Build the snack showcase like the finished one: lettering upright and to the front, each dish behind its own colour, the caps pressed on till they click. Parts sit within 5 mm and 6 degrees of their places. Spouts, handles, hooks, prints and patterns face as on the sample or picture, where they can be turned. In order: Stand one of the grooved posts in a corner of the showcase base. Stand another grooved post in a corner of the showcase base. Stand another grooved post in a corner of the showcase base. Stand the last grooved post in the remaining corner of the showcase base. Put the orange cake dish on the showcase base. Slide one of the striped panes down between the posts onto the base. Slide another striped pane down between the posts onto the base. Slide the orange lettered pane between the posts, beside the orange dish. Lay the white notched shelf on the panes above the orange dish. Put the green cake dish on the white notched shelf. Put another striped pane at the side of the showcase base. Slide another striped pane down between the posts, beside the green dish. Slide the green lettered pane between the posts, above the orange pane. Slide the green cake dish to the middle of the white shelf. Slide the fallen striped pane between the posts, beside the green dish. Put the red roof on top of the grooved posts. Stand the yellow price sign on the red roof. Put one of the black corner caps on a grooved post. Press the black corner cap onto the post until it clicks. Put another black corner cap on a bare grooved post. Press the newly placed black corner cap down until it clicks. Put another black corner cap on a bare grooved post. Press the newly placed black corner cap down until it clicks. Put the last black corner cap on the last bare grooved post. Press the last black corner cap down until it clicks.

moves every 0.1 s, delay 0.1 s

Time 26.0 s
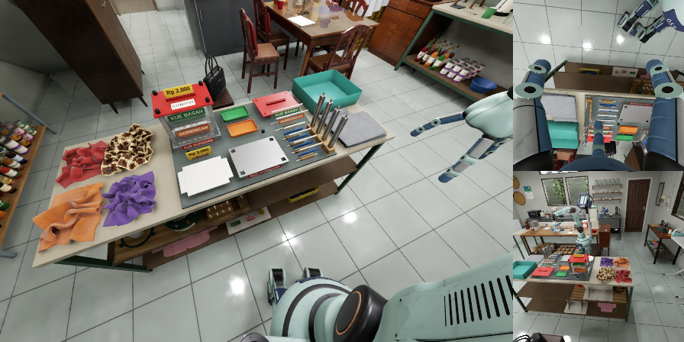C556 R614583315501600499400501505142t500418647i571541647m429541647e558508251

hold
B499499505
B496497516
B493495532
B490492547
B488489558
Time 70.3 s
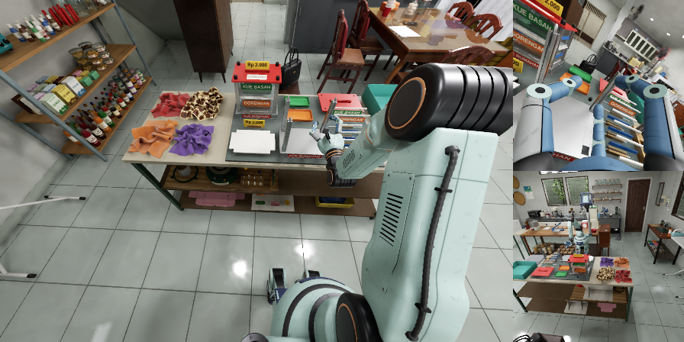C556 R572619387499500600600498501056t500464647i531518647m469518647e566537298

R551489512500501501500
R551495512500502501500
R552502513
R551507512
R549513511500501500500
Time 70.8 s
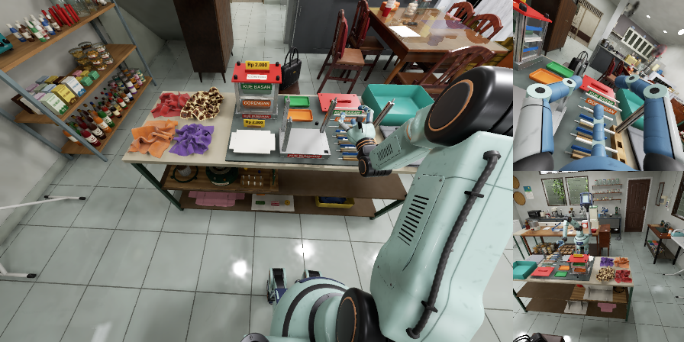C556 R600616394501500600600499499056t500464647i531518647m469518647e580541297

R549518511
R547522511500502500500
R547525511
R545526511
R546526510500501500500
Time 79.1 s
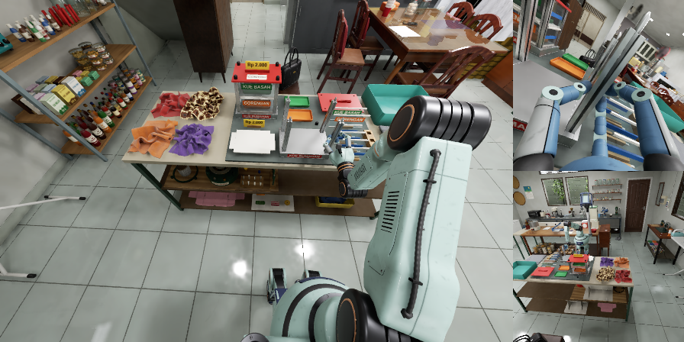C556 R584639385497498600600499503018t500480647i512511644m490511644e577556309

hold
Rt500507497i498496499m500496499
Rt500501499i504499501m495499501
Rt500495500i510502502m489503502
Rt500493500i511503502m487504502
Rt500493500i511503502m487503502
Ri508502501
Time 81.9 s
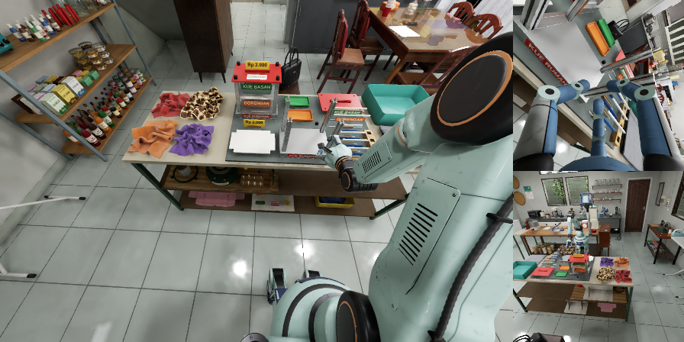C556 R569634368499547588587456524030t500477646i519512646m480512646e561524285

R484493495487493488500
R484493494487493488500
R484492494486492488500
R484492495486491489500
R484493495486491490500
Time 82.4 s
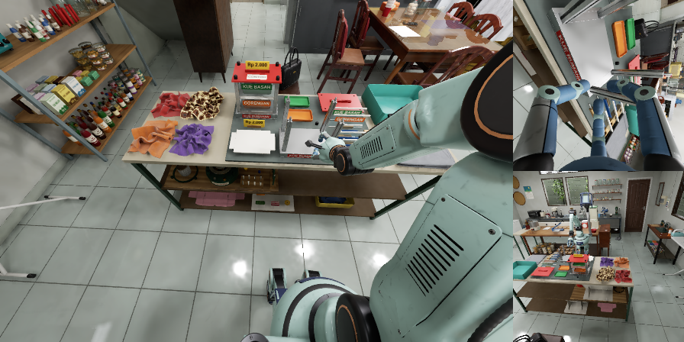C556 R560631364501569572568447550030t500477646i519512646m480512646e555516273

R484493495486491491500
R484494495486490492500
R484494495486490491500
R485493495486490492500
R483494494486489494500
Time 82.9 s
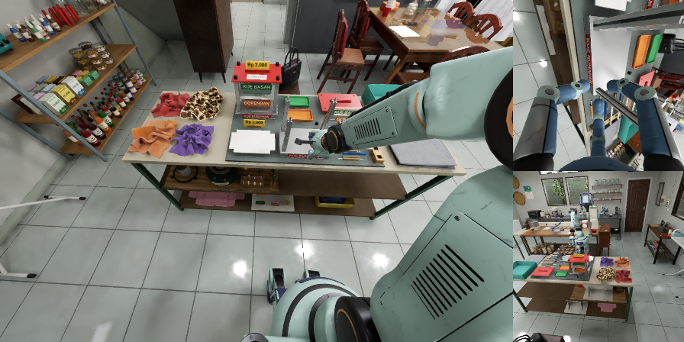C556 R553628361502584554550452572030t500477646i519512646m480512646e551513267

R482495494485489495500
R484494495485489495500
R485494495485489496500
R485495495485489497500
R485495496485488498500
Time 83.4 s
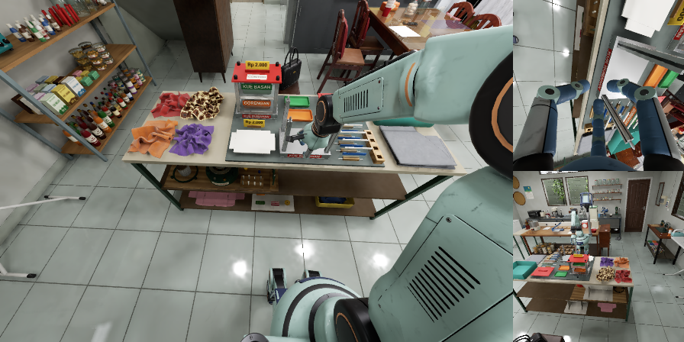C556 R544625357501596529529471591030t500477646i519512646m480512646e549514270

R486495496484488498500
R486495496484488499500
R487495496486489500500
R490496497489492500500
R493498497492494500500
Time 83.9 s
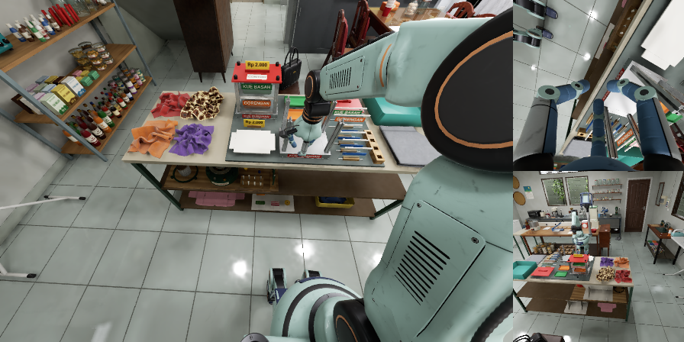C556 R537622354500600502508498600030t500477646i519512646m480512646e547518277

R496499498496497500500
hold
hold
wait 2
B501500500
B506497500
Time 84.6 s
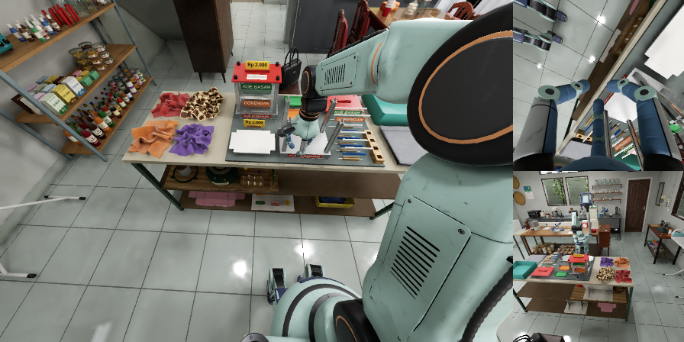C556 R537622354500600500506500600030t500477646i519512646m480512646e546519278

B516491500
B527484500
B537478501
B545474501
B550471501
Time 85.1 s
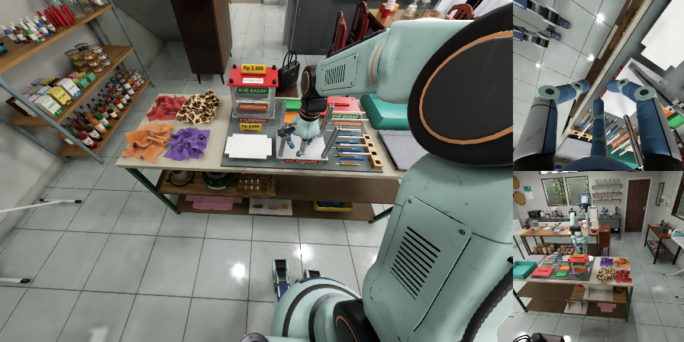C556 R537621354500600500506500600030t500477646i519512646m480512646e548519281

B553469501
B554469501
B551471501
B548473501
B541476501
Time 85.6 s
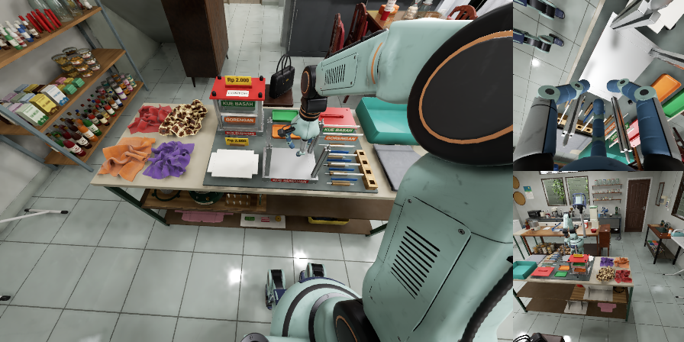C556 R536622353500600500506500600030t500477646i519512646m480512646e548519280

B532481500
B520488500
B510494500
hold
hold
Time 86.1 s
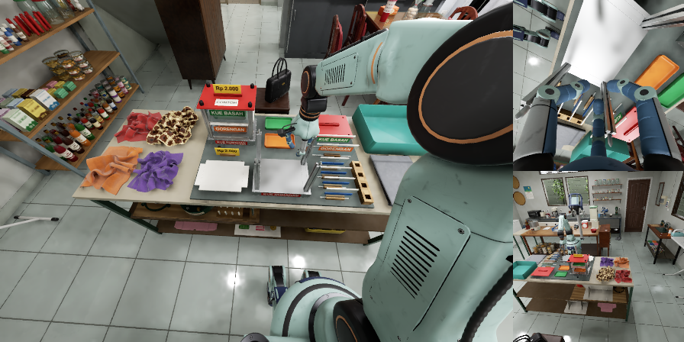C556 R536622353500600500506500600030t500477646i519512646m480512646e546519278

hold
hold
hold
R500494505
R499489512
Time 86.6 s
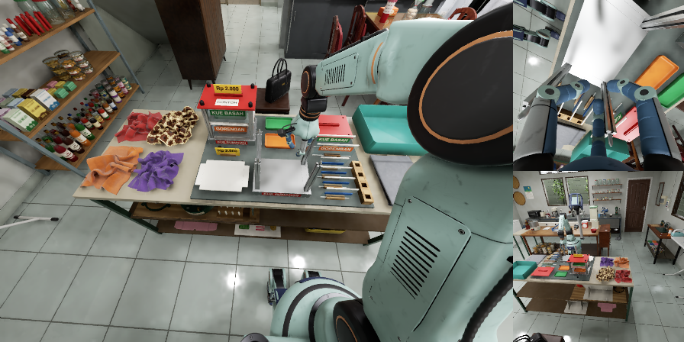C556 R537621354500600500506500600030t500477646i519512646m480512646e546519279

R498494526
R497502539
R496510549
R496516552
R497522550
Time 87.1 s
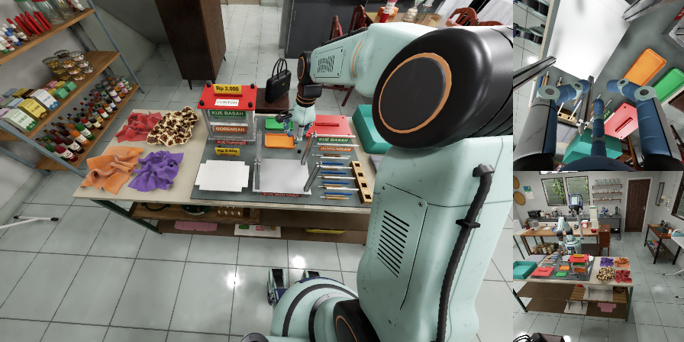C556 R535621373500600499506501600030t500477646i519512646m480512646e545532295

R497527547
R497536541
R497544534
R498547524
R499546515
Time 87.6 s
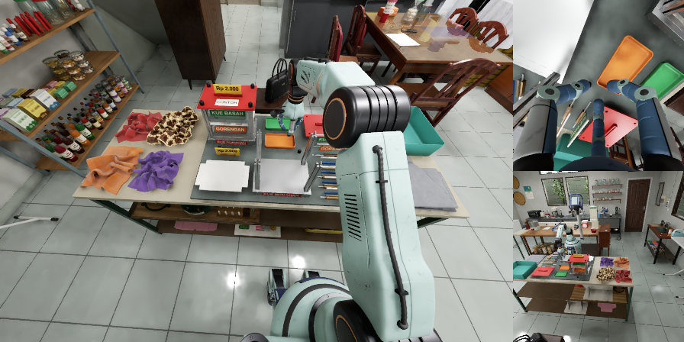C556 R533642396500600499506501600030t500477646i519512646m480512646e543558314

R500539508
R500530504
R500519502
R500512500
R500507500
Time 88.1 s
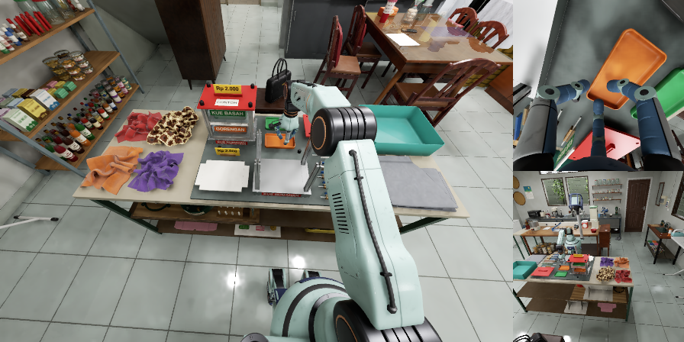C556 R533656399500600500506500600030t500477646i519512646m480512646e542567318

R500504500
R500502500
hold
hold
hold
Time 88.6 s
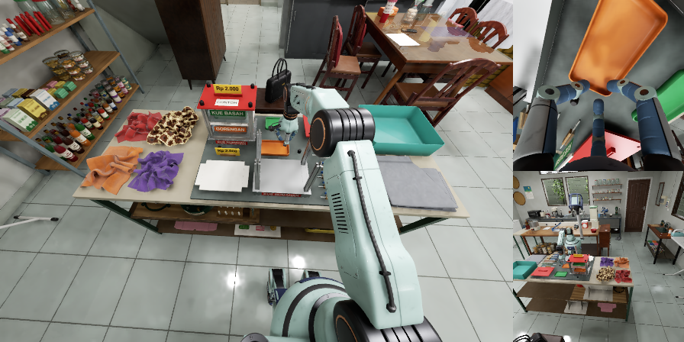C556 R533658399500600500506500600030t500477646i519512646m480512646e542567318

hold
R497499495
R493498489
R488498482
R485501476500499500500
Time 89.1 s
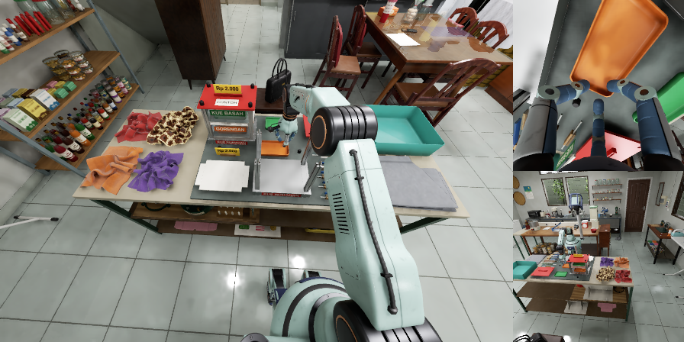C556 R530658394500600500506500600030t500477646i519512646m480512646e541562315

R486508477
R490517482500499501500
R494521490
R499520497
R500517500
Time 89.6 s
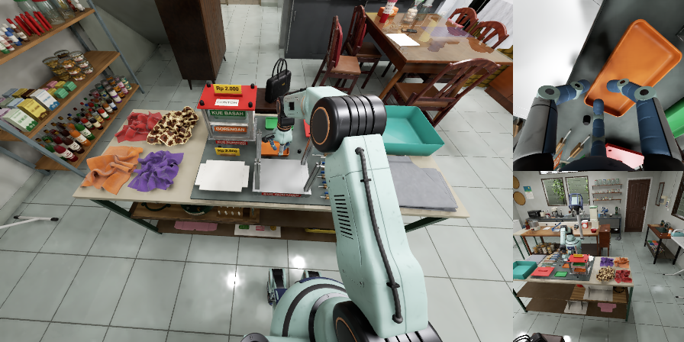C556 R526665386499600500505500600030t500477646i519512646m480512646e539558314

R500512501
R500506500
hold
hold
Rt500504500i497498500m503498500
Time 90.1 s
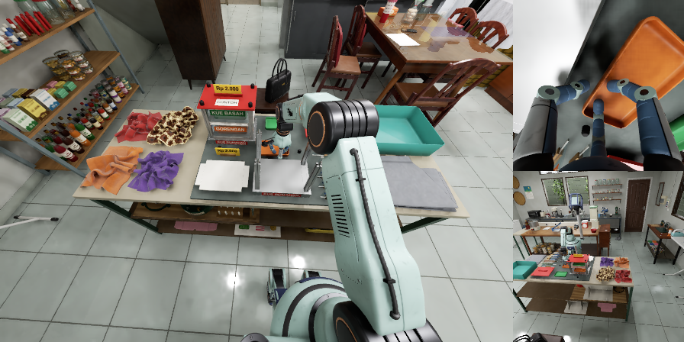C556 R526669386499600500505500600030t500477646i519512646m480512646e539560315

hold
Ri497498500m504498500
Rt500504500i497498500m504498500
Ri497498500m504498500
Rt500504500i497498500m504498500
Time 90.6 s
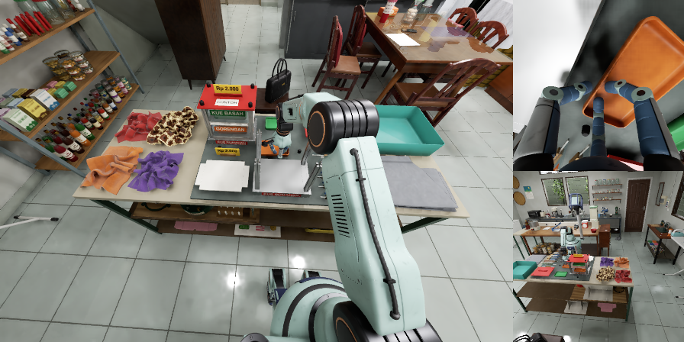C556 R526669386499600500505500600019t500482646i515509646m485509646e539560315

Rt500504500i496498500m504498500
Rt500504500i496498500m504497500
Rt500504500i496498500m504497500
Rt500504500i496497500m504497500
Rt500504500i496497500m504498500
